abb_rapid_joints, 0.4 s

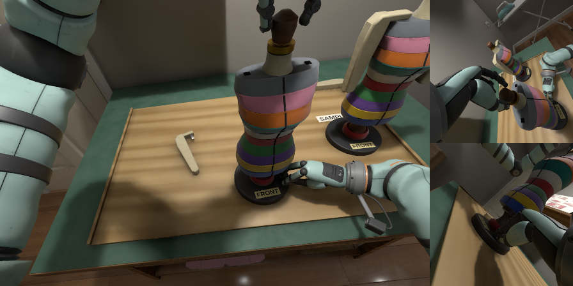R joints 43 35 -21 105 119 -66 -37, 496 -22 32, 4 65 -75, 4 75 66, 0, tips 10 42 102, 18 40 105, 2 45 107. L joints 114 46 -33 99 130 -128 83, 497 32 363, 2 -1 -100, -76 64 -2, 14, tips 2 -21 105, 22 -59 105, 5 -37 59. Torso joints 109. Base. Head 18 31. Camera 241 27 443, 60 27 -75, 30 -95 -10
T_ROB_R: MoveAbsJ [43.1,34.7,-21.4,104.9,119.0,-65.6,-37.0], vmax, fine, tool0;
T_ROB_R: g_MoveTo 0.0;
T_ROB_R: Set_thumb [10.3,42.1,101.6];
T_ROB_R: Set_index [17.7,40.2,104.8];
T_ROB_R: Set_middle [2.1,45.4,106.7];
T_ROB_L: MoveAbsJ [114.2,46.5,-33.5,99.4,130.3,-127.8,83.5], vmax, fine, tool0;
T_ROB_L: g_MoveTo 14.4;
T_ROB_L: Set_thumb [2.3,-21.1,104.8];
T_ROB_L: Set_index [22.1,-59.1,105.3];
T_ROB_L: Set_middle [5.1,-37.3,58.6];
Set_torso [109.0];
Set_base [0.0,0.0,0.0];
Set_head [18.1,31.5];

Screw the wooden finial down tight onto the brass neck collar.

T_ROB_R: MoveAbsJ [43.1,34.2,-22.2,103.7,118.4,-65.9,-37.4], vmax, fine, tool0;
T_ROB_R: Set_thumb [13.6,40.8,102.5];
T_ROB_R: Set_index [16.8,34.3,102.4];
T_ROB_R: Set_middle [3.0,37.0,104.0];
T_ROB_L: MoveAbsJ [114.3,46.4,-33.4,99.0,130.3,-127.8,83.2], vmax, fine, tool0;
T_ROB_L: g_MoveTo 0.0;
T_ROB_L: Set_thumb [13.7,-27.4,103.2];
T_ROB_L: Set_index [13.0,-51.6,104.9];
T_ROB_L: Set_middle [5.1,-37.3,57.9];
Set_torso [108.0];
Set_base [0.1,0.1,0.0];
Set_head [18.0,31.5];
